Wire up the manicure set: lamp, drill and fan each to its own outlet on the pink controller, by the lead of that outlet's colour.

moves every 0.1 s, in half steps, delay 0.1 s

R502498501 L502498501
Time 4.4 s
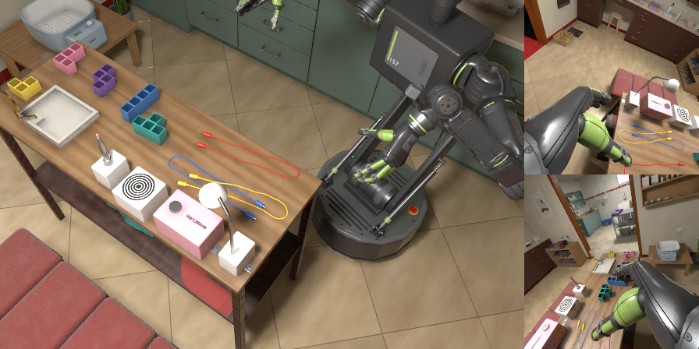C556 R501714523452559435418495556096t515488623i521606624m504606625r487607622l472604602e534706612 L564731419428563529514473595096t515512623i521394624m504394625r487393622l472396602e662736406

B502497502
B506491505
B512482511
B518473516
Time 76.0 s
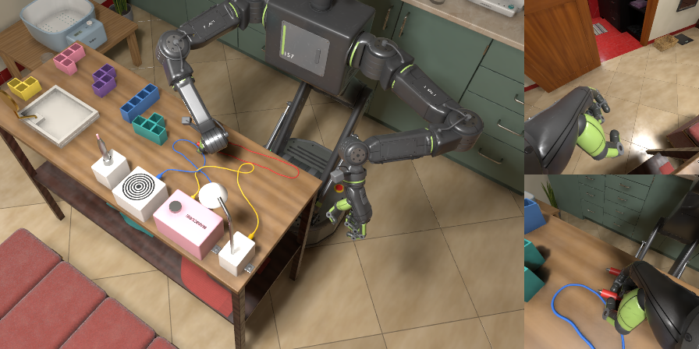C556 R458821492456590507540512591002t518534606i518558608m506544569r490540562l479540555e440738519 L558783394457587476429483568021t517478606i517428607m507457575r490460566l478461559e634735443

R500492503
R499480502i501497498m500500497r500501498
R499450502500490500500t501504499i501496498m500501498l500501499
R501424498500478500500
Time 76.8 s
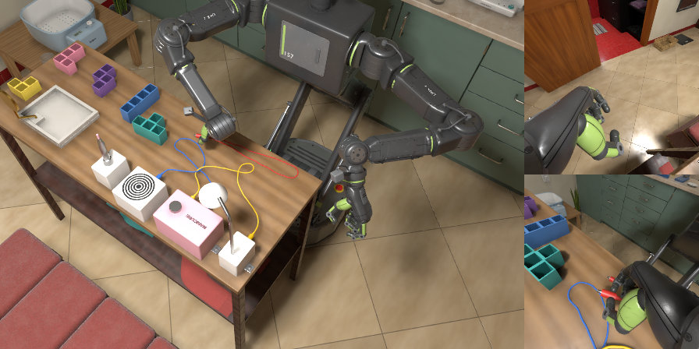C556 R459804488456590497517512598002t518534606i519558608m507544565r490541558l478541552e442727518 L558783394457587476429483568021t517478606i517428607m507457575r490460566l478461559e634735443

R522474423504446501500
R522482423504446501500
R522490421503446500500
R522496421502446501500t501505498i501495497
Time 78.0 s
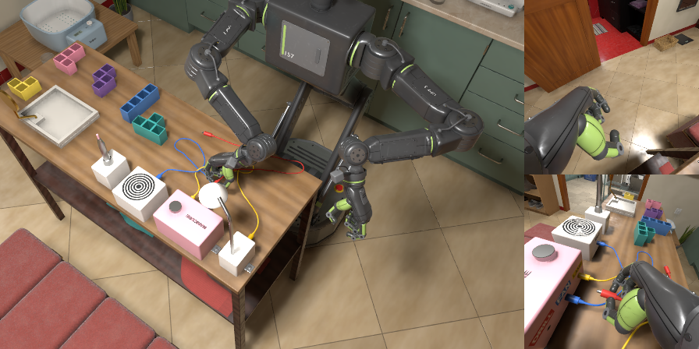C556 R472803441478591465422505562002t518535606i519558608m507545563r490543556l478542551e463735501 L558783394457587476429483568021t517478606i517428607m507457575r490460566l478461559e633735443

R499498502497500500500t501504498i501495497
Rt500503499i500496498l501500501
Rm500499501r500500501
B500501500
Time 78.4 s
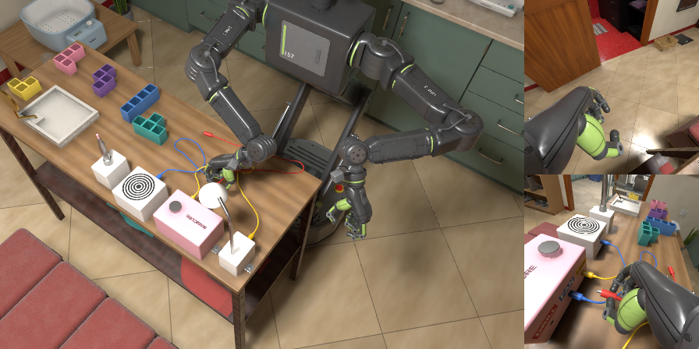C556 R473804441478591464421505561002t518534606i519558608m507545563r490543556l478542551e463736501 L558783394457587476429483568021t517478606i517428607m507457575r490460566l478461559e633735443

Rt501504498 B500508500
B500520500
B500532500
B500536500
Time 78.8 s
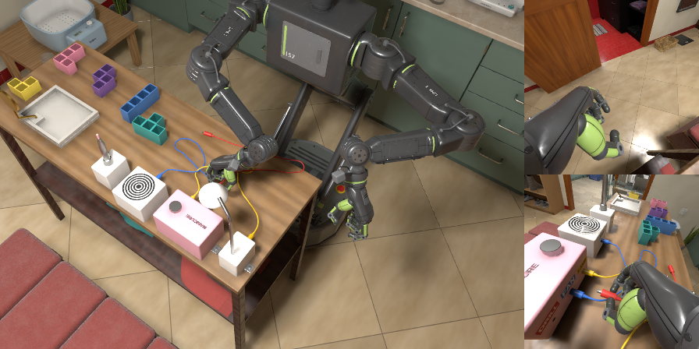C556 R475804439479591463421506561002t518534606i518558608m507544564r490543557l479542552e466736499 L560783393457587476428484568021t517478606i517428607m507457575r490460566l478461559e637735441

B500531500
B500519500
hold
hold
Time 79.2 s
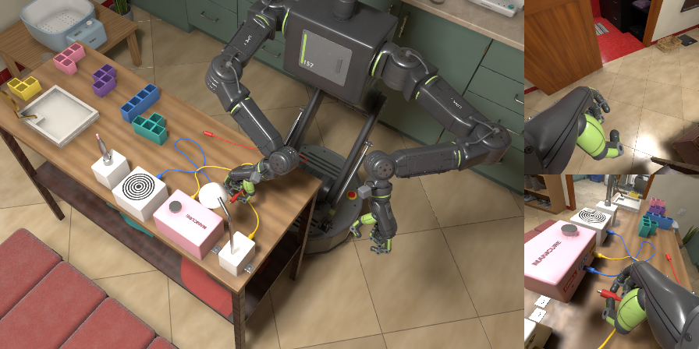C556 R487804431478591464421505561002t518534606i518558608m507544564r490543557l479542552e477736492 L573784384456587477428482568021t517478606i517428607m507457575r490460566l478461559e647735434

hold
hold
hold
hold
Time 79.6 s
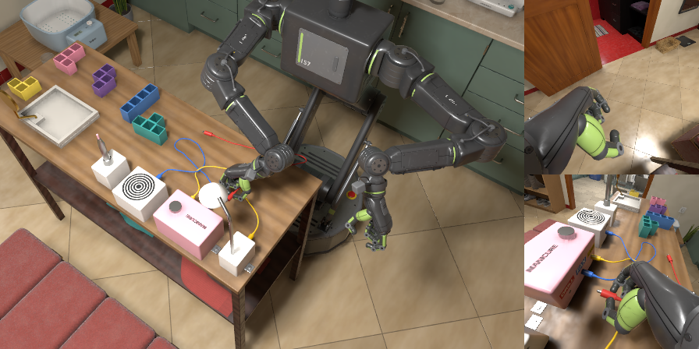C556 R485804432479591464421506561002t518534606i518558608m507544564r490543557l479542552e476736492 L570783385457587476429483568021t517478606i517428607m507457575r490460566l478461559e646735434

hold
hold
hold
hold
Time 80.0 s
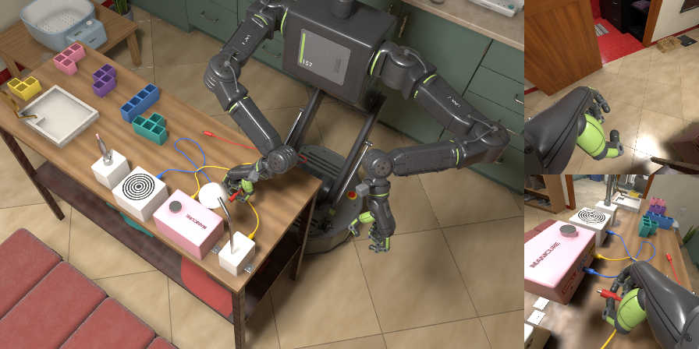C556 R486804431478591464421505561002t518534606i518558608m507544564r490543557l479542552e477736492 L571783385457587476429483568021t517478606i517428607m507457575r490460566l478461559e647735434

R497504495
R492510488500498500500e503524500
R486518482e506532500
R479524479500496500500e507538498 Le500498500
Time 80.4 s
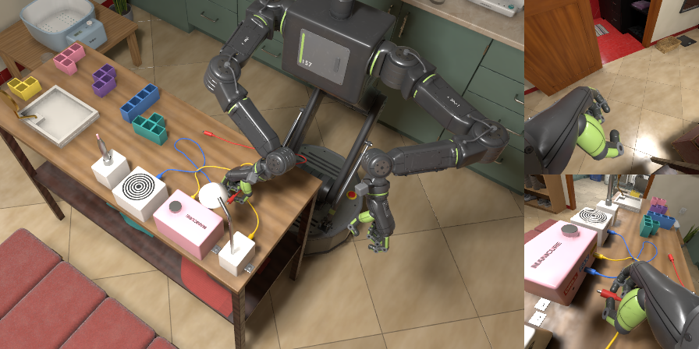C556 R485805430479591464420505560002t518534606i518558608m507544564r490543557l479542552e477738492 L571783385457587476429483568021t517478606i517428607m507457575r490460566l478461559e647735434

R477524475e511540496
R480528477i501495497e513544501
R484512478t500503499i501496497e515528498
R486508485t500504499i501495497e513520498
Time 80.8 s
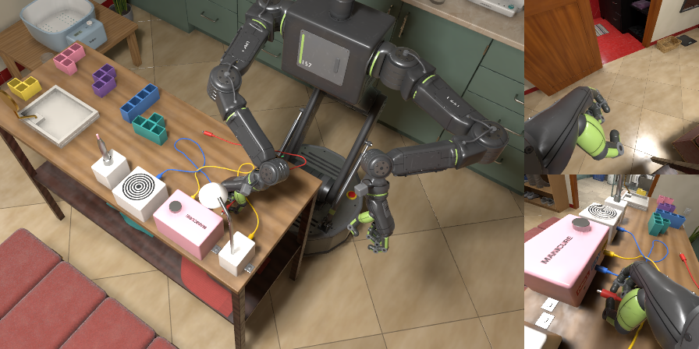C556 R481811424479591464419505559002t518534606i518558608m507544564r490543557l479542552e479746491 L571783385457587477429483568021t517478606i517428607m507457575r490460566l478461559e647735434

R489508491i501496498e511518496
R494500492e510510498
R495500496e506512502
R496498499e504512501
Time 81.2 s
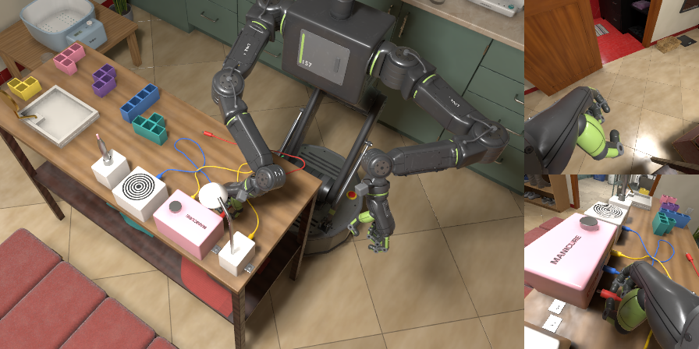C556 R479813421479591464419505559002t518534607i519558608m507544564r490543557l479542552e481749491 L571783385457587476429483568021t517478606i517428607m507457575r490460566l478461559e647735434

R494498498
R495498496
R495496493
R495496493
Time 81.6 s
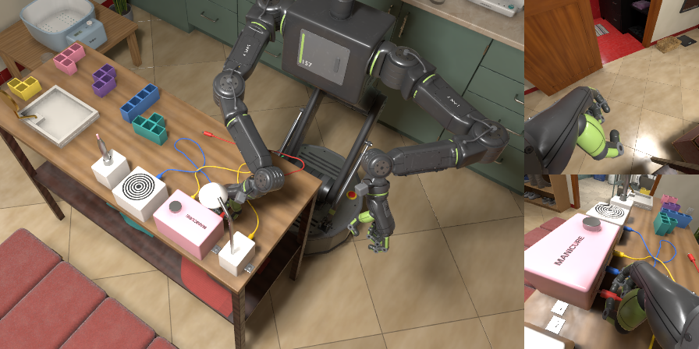C556 R478813420479591464419505559002t518534607i519558608m507544564r490543557l479542552e482751491 L571783385457587476429483568021t517478606i517428607m507457575r490460566l478461559e647735434

R495498496
Rt501505498i501495497
Ri501494496
Rt502506497i501493496r500500499
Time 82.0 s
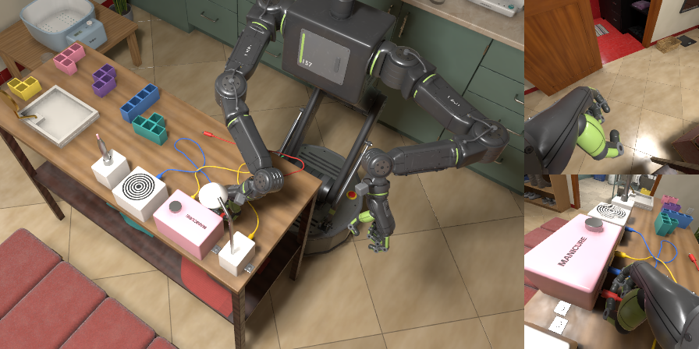C556 R477813419479591464419505559002t517534607i519558608m507544564r490543557l479542552e483751491 L571783385457587476429483568021t517478606i517428607m507457575r490460566l478461559e647735434

Rt502509496i501491495
Rt503514493i503487492
R498496499t503517491i503484490
R497496497m500501499
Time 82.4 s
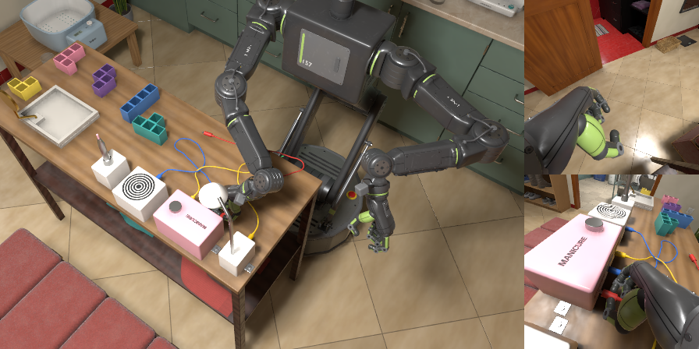C556 R477813419479591464419505559002t517534606i518558608m507544564r490543556l479542551e483751491 L571783385457587476429483568021t517478606i517428607m507457575r490460566l478461559e647735434

R497496495
R495496493i503483488l500500499
R495496490
R494496489
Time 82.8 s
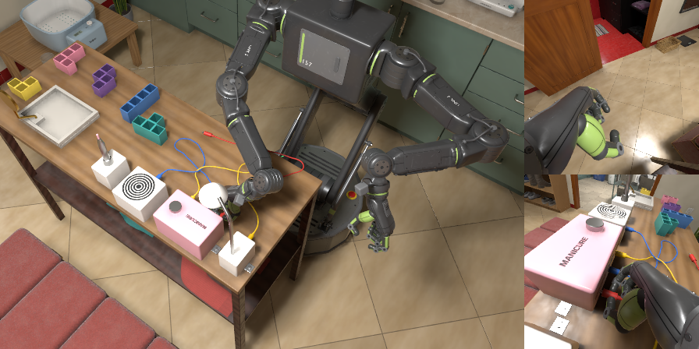C556 R477813419479591464420505559001t517536606i519558608m507545563r490543556l478542551e484751490 L571783385457587476429483568021t517478606i517428607m507457575r490460566l478461559e647735434

R492494488
R491494486497498500500
R491496486
R494496492
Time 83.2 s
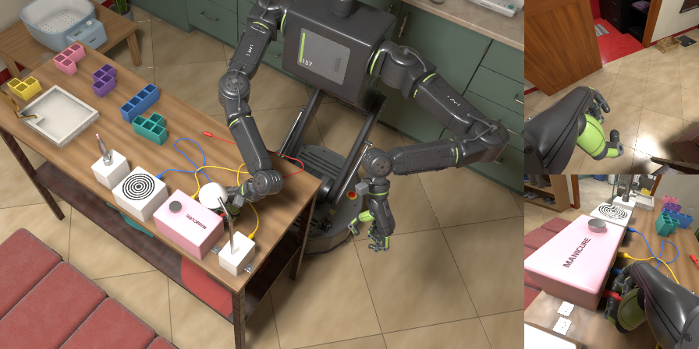C556 R476813417479591464420506559001t516536606i518559608m507545563r490543556l478542551e485751490 L571783385457587476429483568021t517478606i517428607m507457575r490460566l478461559e647735434

hold
hold
R498496499t505514492
R500496503
R502496507e493506505
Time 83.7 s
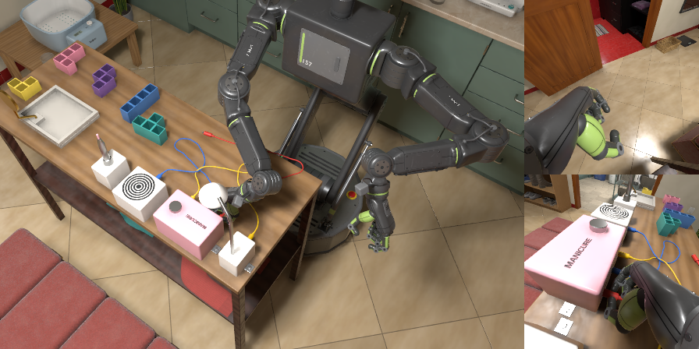C556 R476813417480591463419506559001t516536606i518559608m507545563r490543556l478542551e485751490 L571783385457587476429483568021t517478606i517428607m507457575r490460566l478461559e647735433

R503496508
hold
Rt503511495i503486491
R503496505
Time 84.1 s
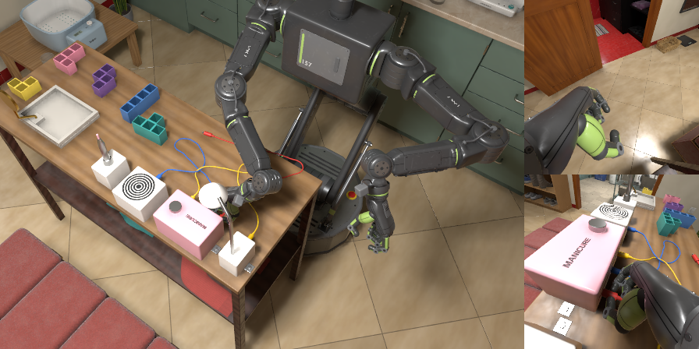C556 R476813418480591463419506559001t518536606i519558608m507545563r490543556l478542551e483752490 L571783385457587476428483568021t517478606i517428607m507457575r490460566l478461559e647735434

Rt503514493i504485490
Rt502511494i503488492
R500496503t500504498i501496498
Rt500499500i500501500
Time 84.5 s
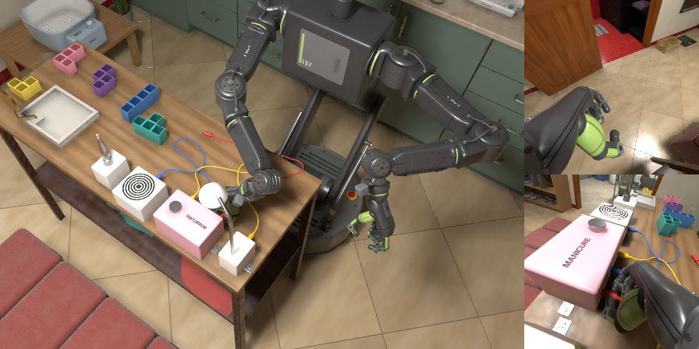C556 R477813418480591463419506559001t518535607i518558608m507545563r490543556l478542551e483752491 L571783385457587476429483568021t517478606i517428607m507457575r490460566l478461559e647735434

Rt499496502i498503500
R500494503t500494501i499505499
R500494503t499490500i498511499m500499505r500499502l500498504
R500490506m500498507r500498506l500499503
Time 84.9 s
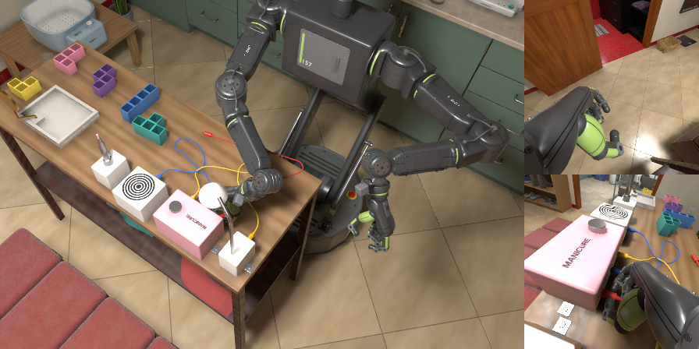C556 R477812418480591463419506558006t518532608i518561608m507545563r490543556l478542551e483752491 L571783385457587476429483568021t517478606i517428607m507457575r490460566l478461559e647735434

R503482508t499496500i499505500m500498507r500499505l501498506
R507470514t500499499m500500506r500499503l501499503
R519450530m500500505r500500502l500500502
R530434550500502500500t500500499r500500502l500500502
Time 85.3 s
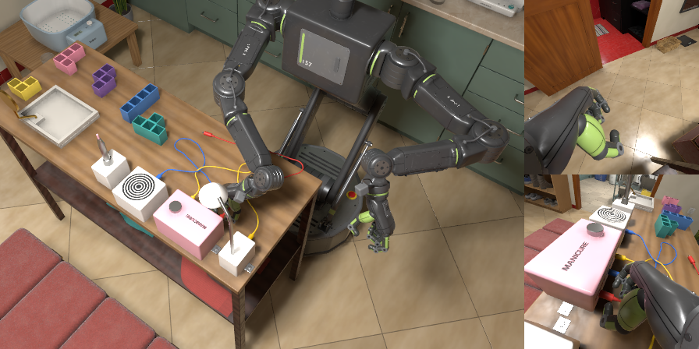C556 R478809419480591463419506558016t517525607i517569608m507543571r490541561l479539556e481750491 L571783385457587476429483568021t517478606i517428607m507457575r490460566l478461559e647735434

R537438570502512501500r500500502l500499502e470466510
R534454583502524501500r500500502l501499503e476460509
R516472591502538501500r500500502e482454508
R495482594502548501500e479446508 Le501496498
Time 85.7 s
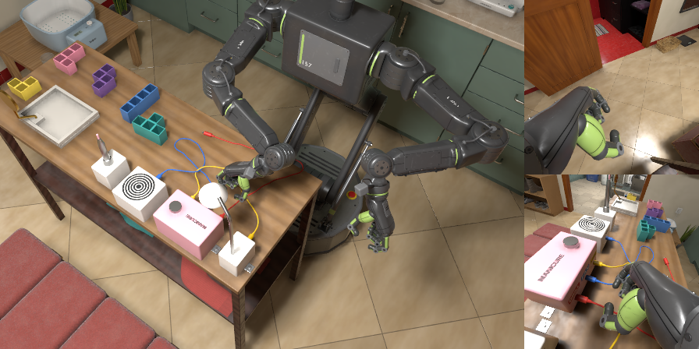C556 R485797432476590464424505565016t517525606i517569608m507543574r490541564l479539558e474742494 L571783385457587477429483568021t517478606i517428607m507457575r490460566l478461559e647736434

R482492596503552500500r500499501e477446514 Le500506500
R478500598504554498500r500499501e472458520
R479496596503556500500e473456522
R481504598504556501500e477452523
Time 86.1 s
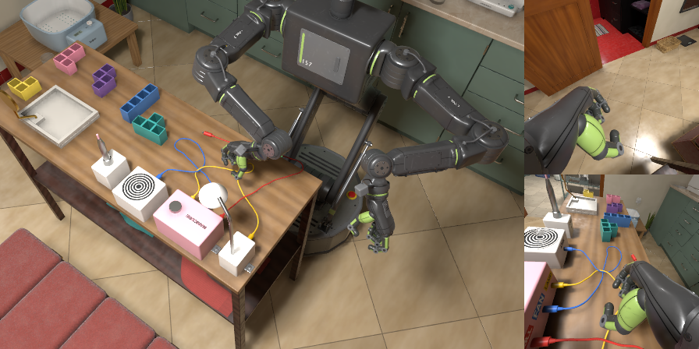C556 R482795452465590476452504587016t517525606i517569608m506543574r490540565l479539559e468732497 L571783385457587476429483568021t517478606i517428607m507457575r490460566l478461559e647736434

R485512596504554501500e480454523
R488518596503554500500e473472527
R489520594503556500500e460494537
R488526596504556498500e453512541
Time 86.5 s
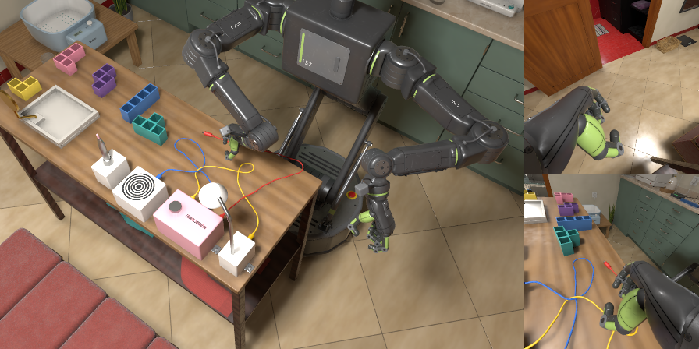C556 R478797473457590493488503599016t517525606i517569608m506543574r490540566l479539559e462723503 L571783385457587476429483568021t517478606i517428607m507457575r490460566l478461559e647736434

R489524589504550498500e453516544
R491520580501544498500e458512545
R494516561501534498500
R496510544501526498500
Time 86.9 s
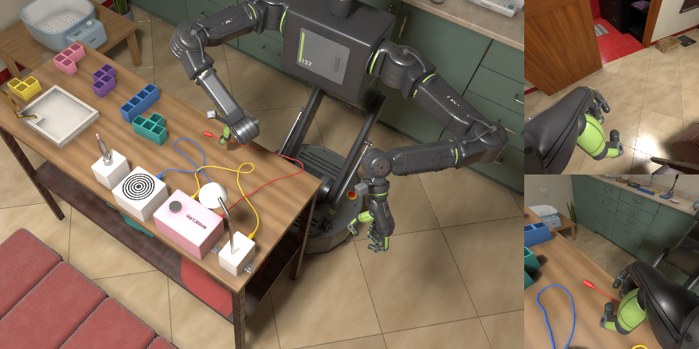C556 R476802492458590510525501597016t517525606i517569608m506543574r490540566l479539559e453725512 L571783385457587476429483568021t517478606i517428607m507457575r490460566l478461559e647735434

R499504523501514498500
hold
hold
hold
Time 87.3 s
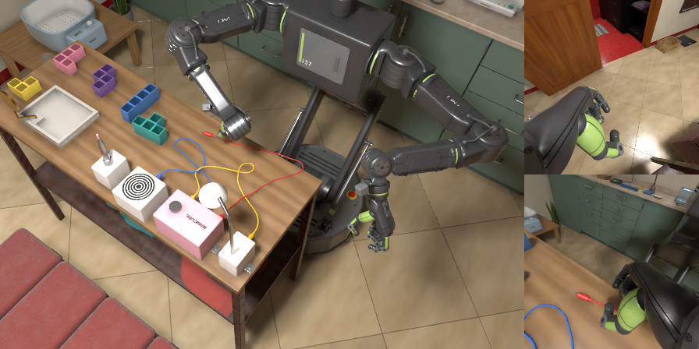C556 R476804498460590516536500593016t517525606i517569608m506543574r490540566l479539559e449726517 L571783385457587476429483568021t517478606i517428607m507457575r490460566l478461559e647735434

hold
R486508509
R474520514500502500500
R460530521500504500500
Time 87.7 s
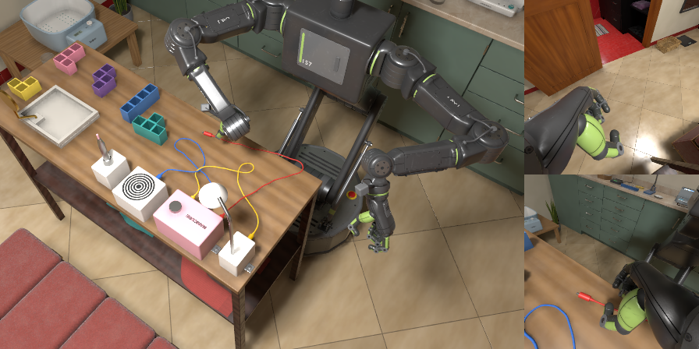C556 R474805499460590516536500593016t517525606i517569608m506543574r490540566l479539559e449726517 L571783385457587476429483568021t517478606i517428607m507457575r490460566l478461559e647735434

R453538523
R456546523499502502500
R464550519
R477544511
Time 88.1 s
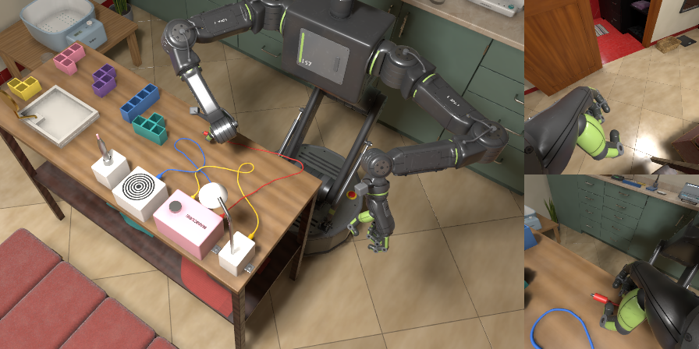C556 R465814503460590517539500592016t517525606i517569608m506543574r490540566l479539559e445730522 L571783385457587476429483568021t517478606i517428607m507457575r490460566l478461559e647735434

R489532506500500500500
R496522505
R497516503
hold
